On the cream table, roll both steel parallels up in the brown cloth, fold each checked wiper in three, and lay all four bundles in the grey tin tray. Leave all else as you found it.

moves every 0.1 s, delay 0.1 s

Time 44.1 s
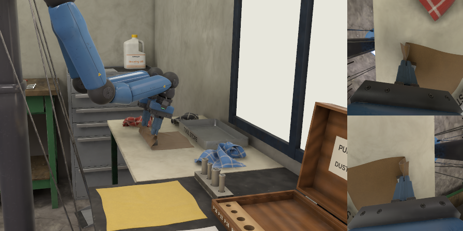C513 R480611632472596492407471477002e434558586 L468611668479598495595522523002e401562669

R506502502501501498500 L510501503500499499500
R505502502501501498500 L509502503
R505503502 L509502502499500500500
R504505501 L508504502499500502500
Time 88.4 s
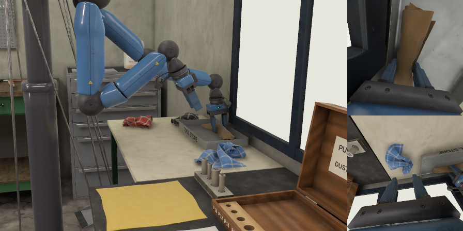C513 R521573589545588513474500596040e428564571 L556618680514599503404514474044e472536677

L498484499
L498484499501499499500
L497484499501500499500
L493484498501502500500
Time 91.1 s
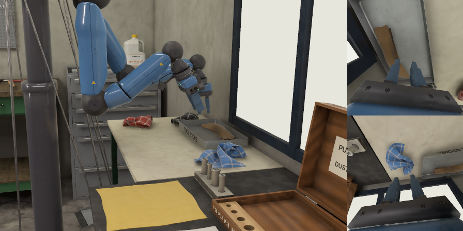C513 R523574588543589512473500596030e432565571 L537596674517598505404516522030e448554674

R508503497499499502500 L493497494502513501500
R508504497499499502500 L493497494502513501500
R509504497499500503500 L492496493503514500500
R509504497499500503500 L491496493503515500500
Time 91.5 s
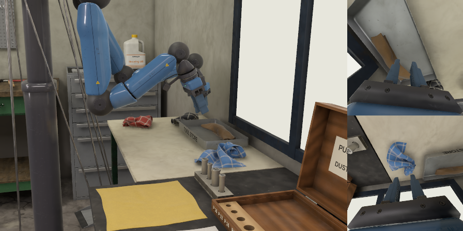C513 R527576587540591511472501596030e436565572 L533595671517598505411513543030e446555673

R509504497499499502500 L492497493503515501500
R510505497499499502500 L492497493503516501500
R510505497499499503500 L491496493503516501500
R510504497499499503500 L491496492503516501500
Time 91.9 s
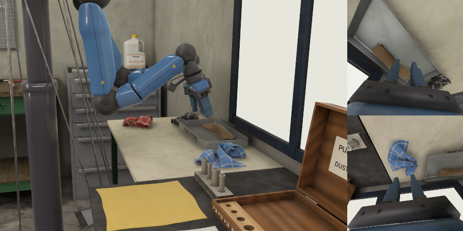C513 R532578585536593510471501596030e442564572 L530594668518598505424510564030e442557672

R510505497499500503500 L492497492503517501500
R510505497498500503500 L492497492503517501500
R510505497498499503500 L491497492503517501500
R510505497499499502500 L491497492503517501500
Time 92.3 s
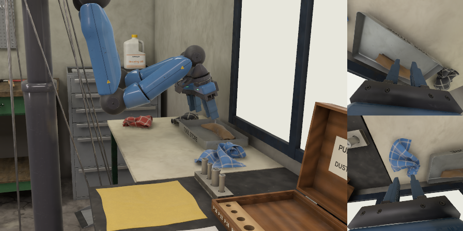C513 R536581584531595509470501595030e448564573 L526592665518598506443506582030e439558671

R509505497499499503500 L491497491503517501500
R509505498499499503500 L492497491503517500500
R510505498499500503500 L492497492503517501500
R510505497499500502500 L492497492503516501500
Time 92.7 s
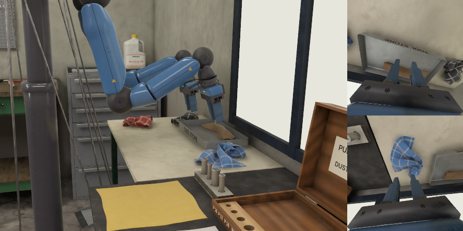C513 R540583582526596508469501595030e454562573 L522591661519598506466501594030e436559670

R509505497499499502500 L493498492503516501500
R508505498499499502500 L493499492503516501500
R507505498499499503500 L493499492503516501500
R507505498499500503500 L494499492503515500500
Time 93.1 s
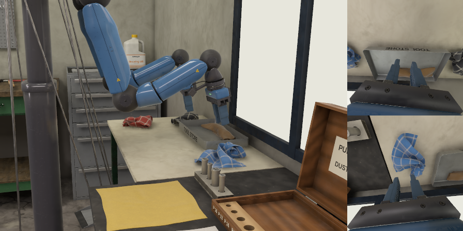C513 R544585581523597507468501595030e458561573 L519590658519598506488497599030e433560670

R507505499499500502500 L494499492503514500500
R506505499499499502500 L494500491503515501500
R506505499499499502500 L495500491503515501500
R507506499499500502500 L495500491503516501500
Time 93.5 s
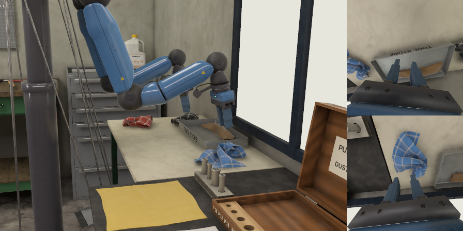C513 R548588580519598506467501594030e463560573 L515590654520598506515491598030e431561669

R507507499499500502500 L495500490504516501500
R506507499499500502500 L495500490504516501500
R506507499499500503500 L495499489503517501500
R507507499499499503500 L495499488503518501500
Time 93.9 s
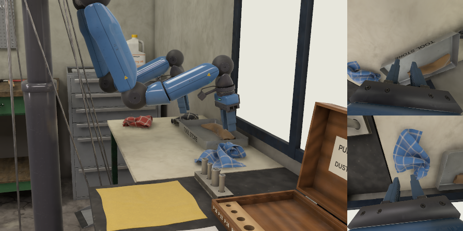C513 R550591580516599504466501594030e466559573 L513590650520598506536487592030e430561668

R507507499499499502500 L495500488504517501500
R506507499499500502500 L496500488504517501500
R506507499499500502500 L496500489504517501500
R506507499499499502500 L496500488504517501500
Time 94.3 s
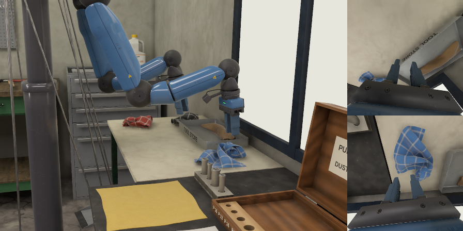C513 R554595579511599503466501594030e470557573 L511590644521598506562482576030e429561667

R506507499499499502500 L496500488504517501500
R506507499500500502500 L496499488503517500500
R505507500500500502500 L496499489503516500500
R505507500499500502500 L497500489503515501500
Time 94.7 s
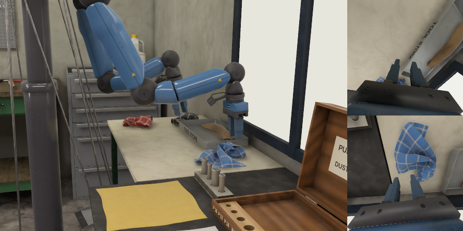C513 R557598579507600502465500594030e474555574 L509590639522597507580478556030e428561666

R505506500499499502500 L497500489503515501500
R505506499499499502500 L497500490503514501500
R504506499499500502500 L497500491503513501500
R504505499 L497499491503512500500
